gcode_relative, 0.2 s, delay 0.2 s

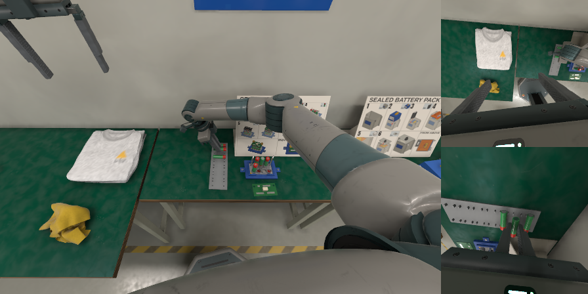R 642 -120 846, -9 -38 -92, 97 -25 1, 16. L 637 261 1300, 0 0 -100, 0 -100 0, 128. Base. Camera 131 -14 1534, 59 -13 -79, -22 -98 0

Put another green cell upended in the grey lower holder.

T1 G91 G1 X-26.8 Y-12.0 Z23.6 A10.5 B-3.8 C-1.3 S0.4
T2 G91 G1 X-0.2 Y-0.4 Z0.2
